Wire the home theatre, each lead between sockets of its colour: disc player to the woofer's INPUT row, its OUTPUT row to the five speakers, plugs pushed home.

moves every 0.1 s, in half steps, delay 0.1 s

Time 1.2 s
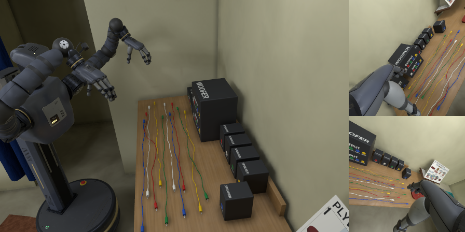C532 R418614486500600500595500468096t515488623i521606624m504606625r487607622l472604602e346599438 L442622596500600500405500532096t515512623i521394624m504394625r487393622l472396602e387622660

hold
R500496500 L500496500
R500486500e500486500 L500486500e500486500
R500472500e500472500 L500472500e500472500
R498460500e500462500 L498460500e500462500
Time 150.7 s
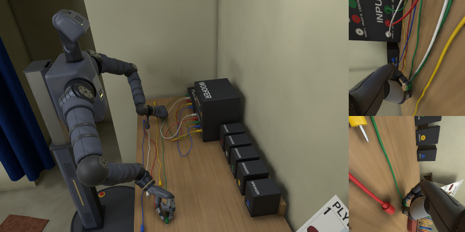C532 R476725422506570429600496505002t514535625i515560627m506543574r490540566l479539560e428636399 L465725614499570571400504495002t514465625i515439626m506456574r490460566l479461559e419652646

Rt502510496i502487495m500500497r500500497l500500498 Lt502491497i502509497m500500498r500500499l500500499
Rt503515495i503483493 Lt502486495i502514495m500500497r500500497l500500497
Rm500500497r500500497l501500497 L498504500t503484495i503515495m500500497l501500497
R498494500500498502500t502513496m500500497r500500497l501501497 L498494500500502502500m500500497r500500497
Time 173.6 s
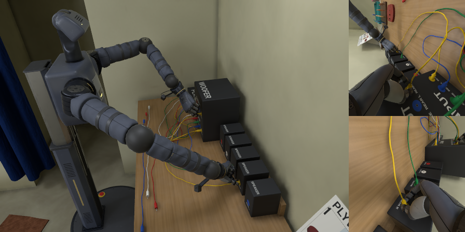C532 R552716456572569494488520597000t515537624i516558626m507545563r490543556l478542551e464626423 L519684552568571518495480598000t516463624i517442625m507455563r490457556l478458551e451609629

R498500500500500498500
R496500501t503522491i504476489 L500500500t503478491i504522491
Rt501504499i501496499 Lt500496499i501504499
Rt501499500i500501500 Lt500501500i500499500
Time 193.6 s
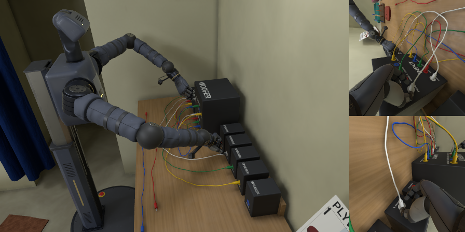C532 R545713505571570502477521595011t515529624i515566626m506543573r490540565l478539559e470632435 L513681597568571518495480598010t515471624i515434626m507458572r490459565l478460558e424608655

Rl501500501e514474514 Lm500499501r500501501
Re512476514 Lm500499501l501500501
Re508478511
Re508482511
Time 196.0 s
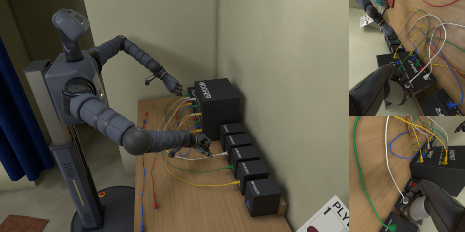C532 R527707494571569485505517598004t515533624i516560625m506544574r490540566l479539559e461626421 L495677602563570534469483593004t515467624i516440625m506456574r490459566l479461559e409611662

R439498452505536497500i499501500 L440526523497462493500
R439500452505536495500 L440528523497464495500
R439502452505536495500 L442530523497464495500
R439504452505536497500e464508474 L442532523497464495500
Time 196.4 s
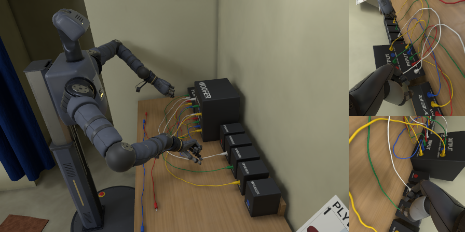C532 R514707482567567469531513594006t515531625i515562625m506544574r490540567l479539560e448633410 L482682608554569548444487582006t515468624i516438625m506456574r490460566l478461560e399618665

R439504452505536497500 L444532524497464493500
R441504452505538497500 L444534524497464493500e490516500
R439506452503538496500 L444536524497464495500
R441508450503536496500 L446536524497464495500
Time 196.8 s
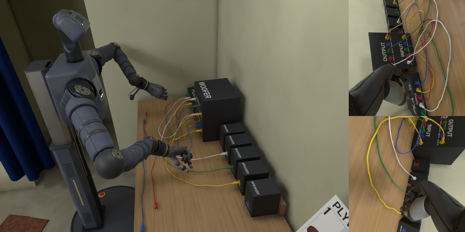C532 R500707471558567454556508582006t515531625i515562625m506544574r490540567l479539560e440635405 L469690613543568560424492564006t515468624i516438625m506456574r490460566l478461560e394623665

R441508450505536497500 L446538522499464496500
R441510450505536497500 L446540524499464496500
R441510450505536497500 L448542524497464495500
R441512448502536498500 L450542525497464495500
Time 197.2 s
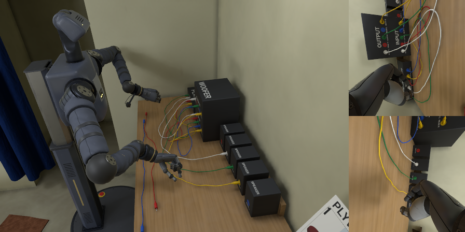C532 R487709460546568443576503565006t515531625i515562625m506544574r490540567l479539560e434636402 L457698619528568568409496542006t515468624i516438625m506456574r490460566l478461560e393628664

R441512448502538498500 L450542523497464495500
R443514451505538497500 L450544523498464498500
R443516451505536497500e488502496 L452546525498464498500
R445520449503536496500 L454548523497464495500
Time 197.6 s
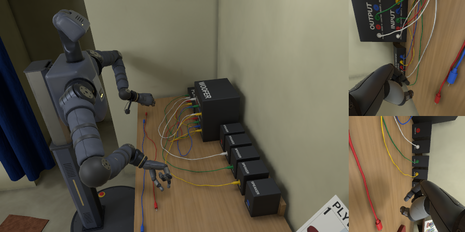C532 R473712449530569435591500541006t515531625i515562625m506544574r490540567l479539560e429638400 L445707624511569571401500516006t515468624i516438625m506456574r490460566l478461560e394635663

R454522456503532496500 L461546518497466495500
R466524468502528498500 L472540514498472498500
R482516483502518500500 L485526508500482498500
R493506495
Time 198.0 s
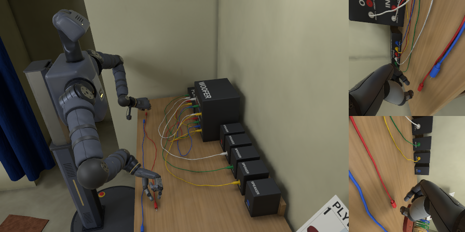C532 R464717440516570431598497520006t515531625i515562625m506544574r490540567l479539560e427639400 L437717628497571571400503493006t515468624i516438625m506456574r490460566l478461560e395641660

R498502500
hold
hold
hold
R502518500 L500518500e510504498
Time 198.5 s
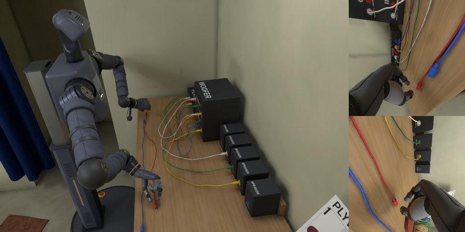C532 R463717440515571431598497519006t515531625i515562625m506544574r490540567l479539560e427640400 L437717628496570571400503492006t515468624i516438625m506456574r490460566l478461560e396643659

R502534500500502500500 L500534500498498500500
R500536500 L502536500
R500530500 L500530500
R500520500 L500520500
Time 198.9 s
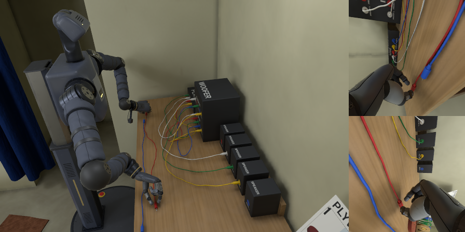C532 R464723440515571431598497518006t515531625i515562625m506544574r490540567l479539560e428643402 L437723628496571570400503491006t515468624i516438625m506456574r490460566l478461560e398645658

R500512500 L498514500
R500506500
L500506500500500502500
Rt502505500i501496500 Lt502496500i500503500
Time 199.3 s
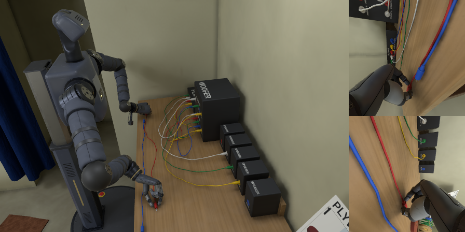C532 R464725440515570431598497518006t513532624i515562625m506544574r490540567l479539560e428645403 L437725628496571571401504491006t513468624i515438625m507456574r490460566l478461560e398647657

Rt502506500i501495500
Lt502495500i501504500
Rt502506500i501493500 L498506502t502495500i501505500
Rt502504499i501495499r500500499 Lt502497500
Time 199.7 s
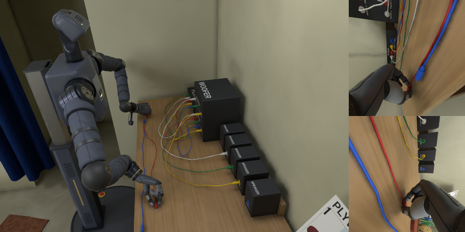C532 R464725440515570431598497518002t514535625i515560626m506544574r490540567l479539560e428645403 L437725628496571571401504491003t513466624i515439626m507456574r490460566l478461560e399647657

Rt502510497i502490497m500500498r500500498l500500498 Lt502497499i501503499
Rt503515495i503485494m500500497r500500497l501500497 Lt502492497i501509497m500500498r500500498l501499498
R498506498t503515494i503484493m500500497r500500497 Lt503487496i503514495m500500497r500500497
R498504498t502516495i503482494m500500497r500500497l501501497 L498504502t503487496i503515495m500500497r500500497l501500497
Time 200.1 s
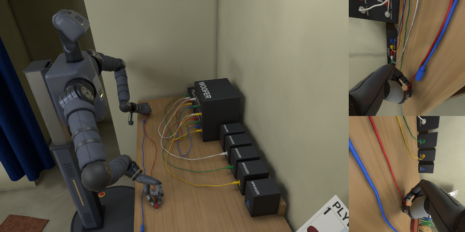C532 R464725440515570431598496518000t514537625i516559626m506544572r490540565l479539558e428645403 L437725628496571571401504491001t514464624i515440626m507456574r490460566l479461559e399647657

R498494502500498502500t502515495m500500497r500500497 L498494502499502504500t502487496m500500497r500500497l501500497
R501482506500494502500m500500497r500500497l500500498 L498480500501504506500m500500497r500500497
R513470522498486502500t502514496i502485495m500500497r500500497l500500498 L505460495501512508500t501489496i501513495m500500497r500500497l500500498
R520462538498478502500t502510497i502490496m500500497l500500498 L512444488502518512500t501494498i500509497m500500497r500500497l500500498
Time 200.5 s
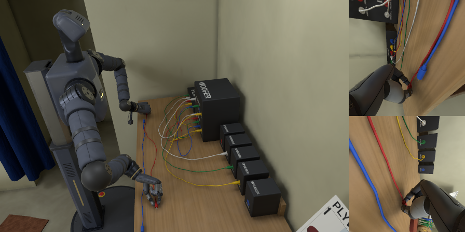C532 R464724441516571431598497520000t514536625i516558626m506544569r490540561l479540555e428644402 L437723628496570571400502492000t514463624i517441626m507456570r490460562l479461556e398645658

R530462555497470504500t502508498i502492497m500500497r500501498l500501498 L519438481505524517500t501495499i500507498m500500497l500500498
R538468567495468503500t502509497m500500497e528500513 L526438474507530519500m500500497r500499498l500499498e513466510
R543472576495466503500m500500499l500501499 L533440469507534519500t501493498
R543476576495466503500r499501499 L538444465507534517500i501506498r500498499l500499499
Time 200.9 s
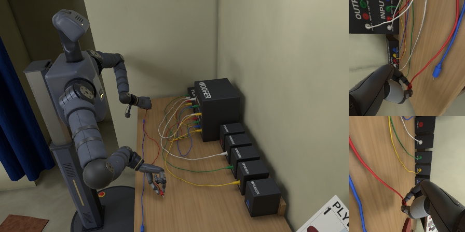C532 R471716452528569433592500539001t514536625i517559626m506544565r490541559l479540553e431643403 L441711624500568573401490510001t514465625i516441626m507456566r490460559l479460553e398638661

R543480576495466503500i500491497 L538448463508534513500
R543484576495466503500 L541450460507534509500
R545486576495466503500r500501500 L543454460507536507500
R547486576495466503500t502510497i502490497e542500527 L545458458505538507500
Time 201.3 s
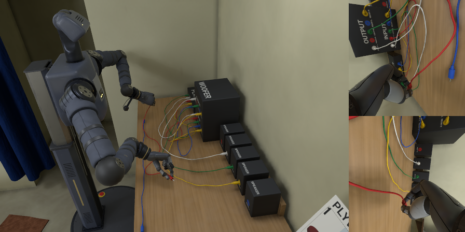C532 R481711469543568440579504561001t514536625i516558626m506544565r490541558l478541552e438645408 L450699616513564576408479533001t514464624i516441626m507456565r490458558l478459552e402634661

R547488574497466504500t502512497i502489497m500501499r500501499e542496529 L545460458503538505500t501492498i501508498
R547490574497466504500t502513496i502487496m500501498l500501499e540494529 L547462459502538502500t501493498
R547490574497466504500t502515495i502486495r500501498 L547464459502538502500t501491497i502509497m500499499r499499499
R547490574495466503500t502516495i502484494 L549464461500538502500t501490497i502510496m500499498l500499499
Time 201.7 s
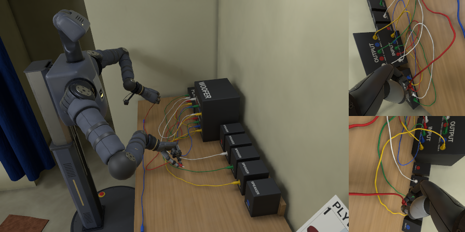C532 R491709485555567450561509579001t514536625i516559626m506545564r490542557l478541552e447645415 L461690607531563571422474557001t514464624i516441626m507456565r490458558l478459552e407630661

R547492574495466503500 L551466461498538502500t501488496i502512496e514468498
R549494574497466504500i503484494 L553468462496536501500t501487496i501513496r500499499
R551494573497466504500 L553470460496538501500t502485495i502514495m500500499
R552494571495466503500e543476537 L555472460496538501500
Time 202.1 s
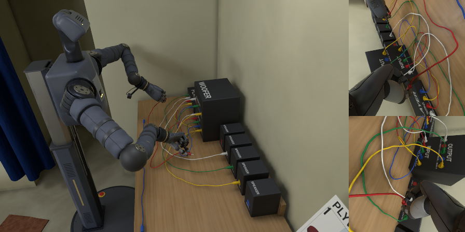C532 R502707502564567463539513591001t514536625i516558626m506545563r490543556l478542551e456643422 L472683598549564560441473576001t514464624i516442626m507455564r490457557l478458551e410623661

R554496569495466503500e544472543 L557474462494538501500t502486495
R556498567497466504500e542472545 L558476467491538503500
R557500566497466504500 L560480469491538503500
R556500557495466503500 L561484471493536503500
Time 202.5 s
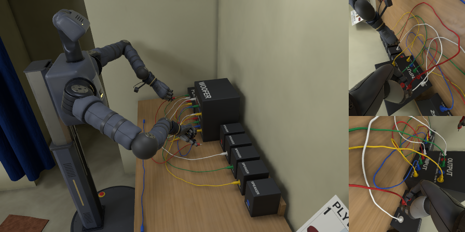C532 R514707518570568478515517597001t514536625i516558626m506545563r490543556l478542551e466638432 L485677589562567541466476591000t514464624i516442625m507455563r490457556l478458551e414618660

R550502542495470503500 L556490478493532503500
R541502525497476504500 L546496489494526501500
R522500512500486502500 L525498496
Rt503514495i502486495 L506498499500504500500t502490497i501509497r500500499
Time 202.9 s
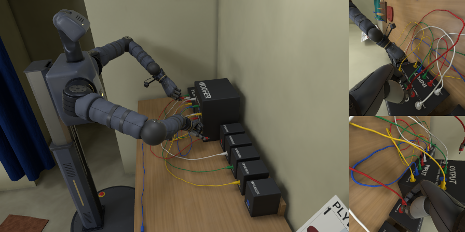C532 R525707528572569491492520598000t514536625i516558626m506545563r490543556l478542551e473631441 L497675584569569522488480597000t514464624i516442625m507455563r490457556l478458551e419613658

R498500500t502510497i501491497 Lt502494498i501506498
Rt502509498i501492498 Lm500500501r500500501
Rm500499501r500500501l501499501 Lr500501501l501501501
Rr500499501 Lt501493498m500501502
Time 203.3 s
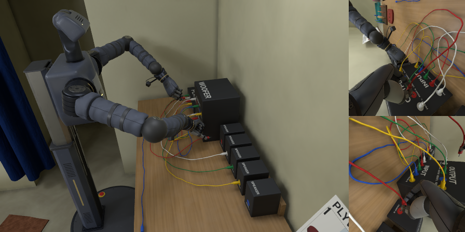C532 R526707528572569493490520598001t514536625i516559626m506545563r490543556l478542551e473630442 L498675583569569521490480597001t514465624i516441626m507455563r490457556l478458551e419612657

Ri501491497m500500502r500499501
hold
R506508499 L508510501
R520524501 L522526501500498502500
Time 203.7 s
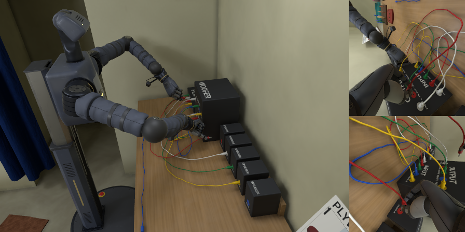C532 R526707528572569493490520598001t514536625i516559626m506545565r490542557l479541552e473630442 L498675583569569521490480597001t514465624i516441626m507456565r490458557l479459552e419612657

R532536503500500502500 L532538503499498504500
R536538504 L538538504499498504500
R536530504 L536530504
R532518503 L532518501
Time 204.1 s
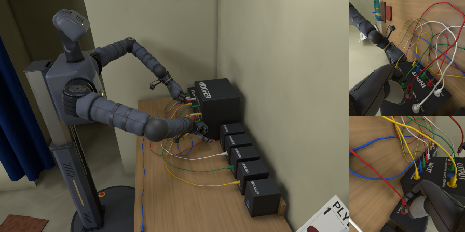C532 R532713529571570493490520597001t514536625i516559626m506545565r490542557l479541552e474633447 L504682584567571522489480597001t514465624i516441626m507456565r490458557l479459552e424614655

R526508502 L526508502
R522500503 L520502503
R516500500 L516500500e511490494
R512500502 L514498500
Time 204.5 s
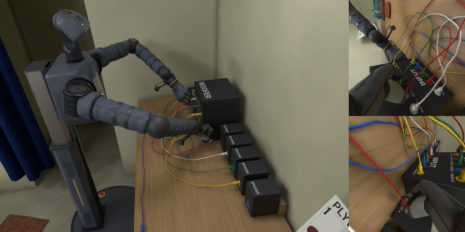C532 R538716529571570493490520597001t514536625i516559626m506545565r490542557l479541552e476633451 L510684585567571522489480597001t514465624i516441626m507456565r490458557l479459552e428615652

R512498500 L512498502
R510498500 L510498502
R506500501 L506500501
hold
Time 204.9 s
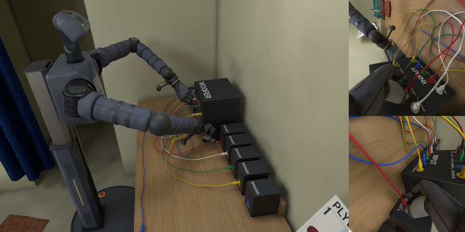C532 R540716530571570493490520598001t515536625i516559626m506545565r490542557l479541552e477632453 L513684585567571522489480597001t515465624i516441625m507456565r490458557l479459552e430613651

Rt501510497i501490497 Lt500492498i500508498
Rt500512496i501488496m500500499r500501499 Lt501490497i501509497m500499499l500499500
Rt501513495i502487495m500500498l500501499 Lt500489497i501511496r500499499l500499499
Rt501515495i502486495 Lt501488496i502512495m500499498
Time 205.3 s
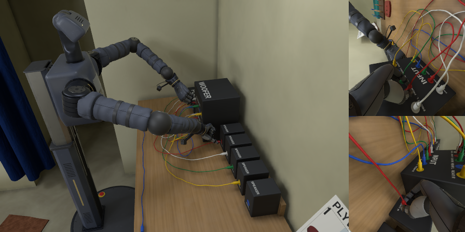C532 R541716530571570493490520598001t515536625i516559626m506545565r490542557l479541552e477631454 L513684585567571522489480597001t515464624i516441626m507456565r490458557l479459552e430613651

Rt502524490i504477490m500499500 Lt502478492i504521491m499500500
Rt504536482i506466482m500500501l500499501 L504500501500498502500t504467484i506531484l500500501
Rt505538480i507464479m500500499l500499500 Ll501500500
Rt504531486i504469485l500500499 L504500499t503473488i502526487m500500499l500500499
